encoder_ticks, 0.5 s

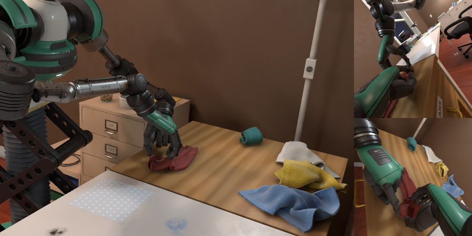R joints 77 49 -85 117 48 -62 46, 478 -80 223, -8 -5 -100, 88 46 -9, 44, tips 14 18 124, 21 76 125, 4 77 125, -13 77 121, -28 79 110. L joints 32 39 -48 103 89 -40 -54, 444 -8 178, 10 -43 -90, -21 87 -44, 0, tips 33 -78 95, 28 -110 121, 5 -41 64, -10 -37 59, -22 -38 54. Torso joints 201. Base. Camera 748 -1023 670, -22 92 -33, 97 25 7
2922,2607,1080,3376,2590,1339,2577,44,14,18,124,21,76,125,4,77,125,-13,77,121,-28,79,110,2417,2492,1504,3225,3056,1590,1433,0,33,-78,95,28,-110,121,5,-41,64,-10,-37,59,-22,-38,54,201,0,0,2048

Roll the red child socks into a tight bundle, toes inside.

2955,2609,1066,3357,2668,1357,2487,45,15,18,124,21,77,125,4,78,125,-13,77,121,-28,80,110,2417,2492,1504,3225,3056,1590,1433,0,33,-79,95,28,-110,121,5,-41,64,-9,-38,59,-22,-38,55,201,0,0,2048
